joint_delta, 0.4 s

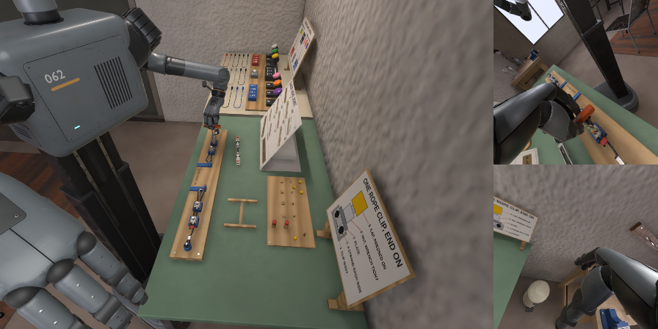R joints 26 50 8 138 55 -115 40, 477 -283 532, 0 0 -100, 100 0 0, 96, tips 17 -13 122, 29 106 123, 6 107 125, -18 107 121. L joints -55 31 36 109 88 -94 -117, 70 495 134, 1 1 -100, -17 99 0, 9, tips 16 -34 123, 25 -61 124, 6 -58 125, -13 -42 57. Torso joints 864. Base. Camera 671 -299 794, -34 65 -68, 88 47 2

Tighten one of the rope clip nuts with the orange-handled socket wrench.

R501500499500500500500500 L508549460502476464408491t503481493i499510496m500509496r500500500 B500500500
